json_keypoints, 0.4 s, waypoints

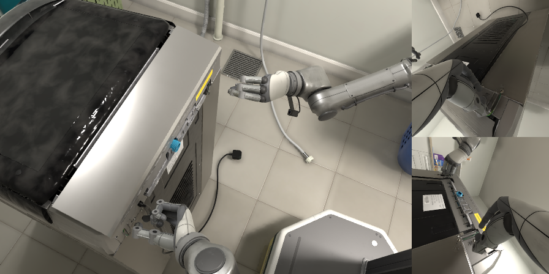R 573 -217 -10, 97 19 -17, -1 71 70, 5, tips 17 35 122, 18 66 124, 7 47 80, -11 43 71. L 631 167 -9, 96 11 -26, 9 77 63, 5, tips 17 -35 123, 19 -66 124, 7 -46 80, -11 -43 71. Base. Camera 453 276 718, 16 -42 -89, -93 -38 2
{"right": {"points": [457.1, -239.9, 11.3, 573.3, -225.9, -18.3, 572.9, -208.2, -0.7], "thumb": [17.2, 35.4, 122.5], "index": [18.3, 65.9, 123.8], "middle": [7.2, 47.4, 79.7], "ring": [-11.0, 43.3, 70.8]}, "left": {"points": [515.8, 154.2, 22.6, 631.9, 176.9, -1.1, 629.8, 157.6, -16.8], "thumb": [17.1, -35.1, 122.8], "index": [18.5, -66.2, 124.3], "middle": [7.2, -46.4, 79.7], "ring": [-10.6, -43.2, 70.9]}, "base": [0.0, 0.0, 0.000]}

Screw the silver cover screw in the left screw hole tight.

{"right": {"points": [457.9, -240.6, 10.6, 574.0, -226.6, -19.0, 573.7, -209.0, -1.5], "thumb": [17.1, 35.3, 122.5], "index": [18.3, 64.8, 123.8], "middle": [7.1, 47.6, 79.5], "ring": [-11.0, 43.8, 70.1]}, "left": {"points": [528.5, 155.1, 22.3, 645.2, 175.6, -0.6, 642.8, 155.8, -16.3], "thumb": [16.8, -34.6, 122.9], "index": [18.5, -66.1, 124.2], "middle": [7.1, -46.5, 79.9], "ring": [-10.6, -43.2, 70.5]}, "base": [0.0, 0.1, 0.000]}
